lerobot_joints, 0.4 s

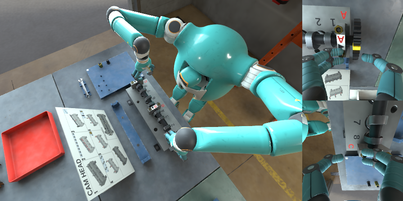R joints 80 82 -45 141 107 -97 92, 292 -225 147, 1 0 -100, 98 -22 1, 39, tips 0 -29 130, 12 27 130, -12 28 130. L joints 133 56 -119 98 -56 66 125, 478 155 147, 0 -1 -100, 27 96 0, 39, tips 0 29 129, 12 -28 130, -12 -27 130. Torso joints 470. Base. Camera 597 123 822, -29 -29 -91, -68 73 -1
{"right_j1.pos": 79.8, "right_j2.pos": 81.7, "right_j3.pos": -45.2, "right_j4.pos": 140.5, "right_j5.pos": 107.4, "right_j6.pos": -96.5, "right_j7.pos": 92.1, "right_grip.pos": 31, "right_thumb_x.pos": 0.0, "right_thumb_y.pos": -29.0, "right_thumb_z.pos": 129.8, "right_index_x.pos": 11.5, "right_index_y.pos": 26.8, "right_index_z.pos": 130.1, "right_middle_x.pos": -11.5, "right_middle_y.pos": 28.3, "right_middle_z.pos": 130.3, "left_j1.pos": 132.7, "left_j2.pos": 56.5, "left_j3.pos": -118.7, "left_j4.pos": 98.3, "left_j5.pos": -56.3, "left_j6.pos": 66.1, "left_j7.pos": 125.1, "left_grip.pos": 31, "left_thumb_x.pos": 0.0, "left_thumb_y.pos": 28.5, "left_thumb_z.pos": 129.3, "left_index_x.pos": 11.5, "left_index_y.pos": -27.7, "left_index_z.pos": 129.9, "left_middle_x.pos": -11.5, "left_middle_y.pos": -26.5, "left_middle_z.pos": 129.6, "t1.pos": 470.2, "forward.pos": 0.0, "left.pos": 0.0, "turn_left.pos": 0.0}

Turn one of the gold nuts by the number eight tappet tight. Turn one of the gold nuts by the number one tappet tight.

{"right_j1.pos": 82.3, "right_j2.pos": 79.8, "right_j3.pos": -47.7, "right_j4.pos": 139.9, "right_j5.pos": 106.7, "right_j6.pos": -96.1, "right_j7.pos": 117.2, "right_grip.pos": 32, "right_thumb_x.pos": 0.0, "right_thumb_y.pos": -29.1, "right_thumb_z.pos": 129.9, "right_index_x.pos": 11.5, "right_index_y.pos": 29.1, "right_index_z.pos": 131.1, "right_middle_x.pos": -11.5, "right_middle_y.pos": 28.3, "right_middle_z.pos": 130.9, "left_j1.pos": 129.1, "left_j2.pos": 56.0, "left_j3.pos": -113.9, "left_j4.pos": 96.0, "left_j5.pos": -58.8, "left_j6.pos": 68.8, "left_j7.pos": 102.5, "left_grip.pos": 32, "left_thumb_x.pos": 0.0, "left_thumb_y.pos": 28.5, "left_thumb_z.pos": 129.3, "left_index_x.pos": 11.5, "left_index_y.pos": -27.9, "left_index_z.pos": 130.2, "left_middle_x.pos": -11.5, "left_middle_y.pos": -28.6, "left_middle_z.pos": 131.6, "t1.pos": 469.9, "forward.pos": 0.0, "left.pos": 0.0, "turn_left.pos": 0.0}
